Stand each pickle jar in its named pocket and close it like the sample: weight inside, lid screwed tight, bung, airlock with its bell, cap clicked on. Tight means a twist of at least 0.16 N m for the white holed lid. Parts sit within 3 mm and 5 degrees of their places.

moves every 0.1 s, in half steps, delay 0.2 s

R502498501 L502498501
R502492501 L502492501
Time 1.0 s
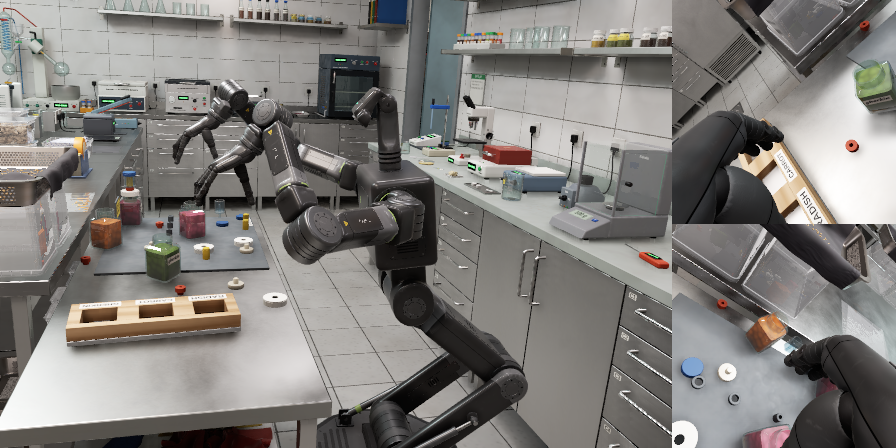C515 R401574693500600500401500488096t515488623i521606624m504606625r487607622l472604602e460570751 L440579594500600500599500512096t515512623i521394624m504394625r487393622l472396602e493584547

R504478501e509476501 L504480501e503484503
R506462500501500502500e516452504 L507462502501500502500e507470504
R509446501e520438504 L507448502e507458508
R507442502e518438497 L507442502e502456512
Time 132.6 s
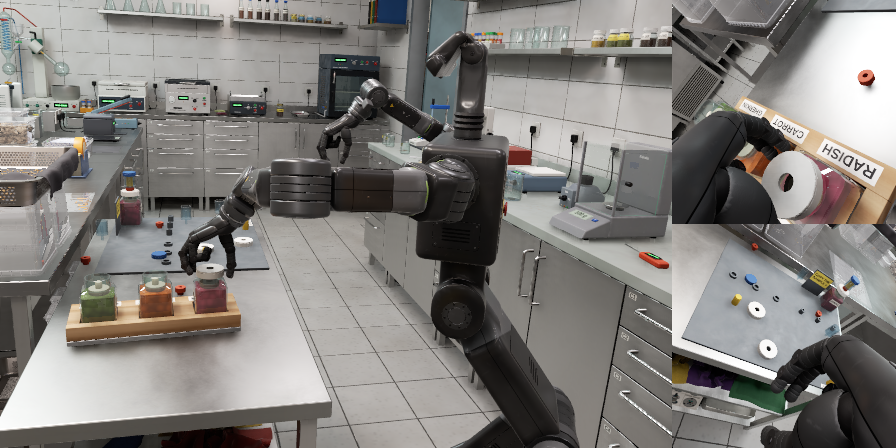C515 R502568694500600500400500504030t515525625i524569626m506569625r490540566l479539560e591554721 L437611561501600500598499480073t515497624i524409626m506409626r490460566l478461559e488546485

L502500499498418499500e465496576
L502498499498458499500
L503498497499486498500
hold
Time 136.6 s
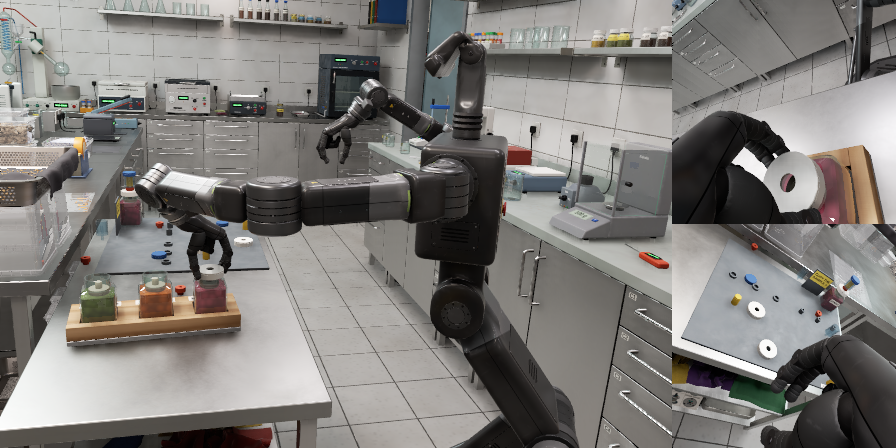C515 R502568694500600500400500504030t515525625i524569626m506569625r490540566l479539560e591554721 L437611562500600501425500434050t524485624i521419625m503423625r490457556l478458551e478559504

L505500494t500501500i500498500m501498500
Lt501501500i500498500m501498500
L499500498501500502500t501502500i500497500m500498500
Lt497508500i500492500m501493500r500501502l500501501
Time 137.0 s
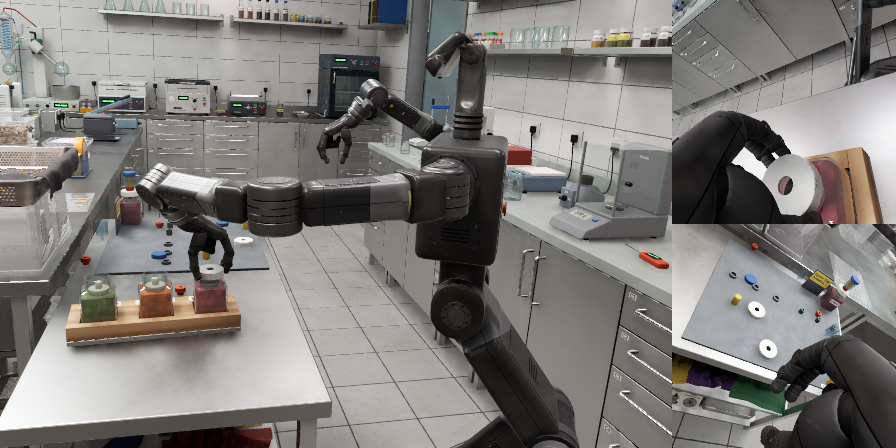C515 R502568694500600500400500504030t515525625i524569626m506569625r490540566l479539560e591554721 L437611562500600501424500435054t524488624i521418625m503420625r490457556l478458551e478559504

L501498498t494511500i501487500m502486500r500500504l501502505
L501492498t492509500i502490500m502489500r500501504l500501503
L501482498t494504500i502496500m502496500r500503504l500502505
L502464499t496501500i501501500r500503504l500501504
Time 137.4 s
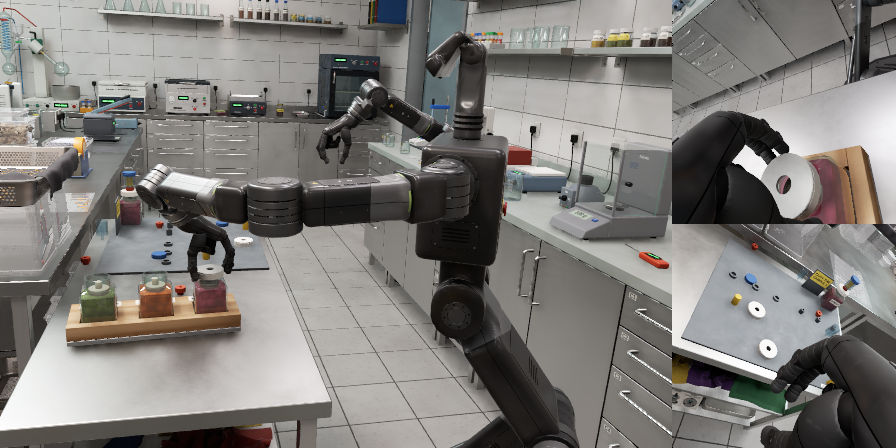C515 R502568694500600500400500504030t515525625i524569626m506569625r490540566l479539560e591554721 L437611562499600501424500435070t522495625i522409626m504412625r490458558l478459553e478559503

L502446499i501503500r500502504e498472501
L502446499r500500502
L501464498r500500502l501500501
hold
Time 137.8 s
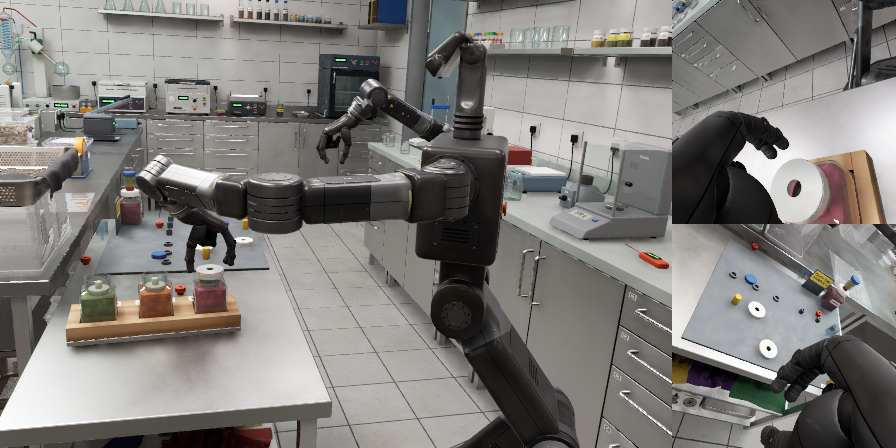C515 R502568694500600500400500504030t515525625i524569626m506569625r490540566l479539560e591554721 L437605562499600501424500435078t516499625i524406626m506407625r490461563l478461558e478557503

Lt499499500r500499502
hold
L502500499t499500500i500499500m500499500
L502498512500490500500t500501500
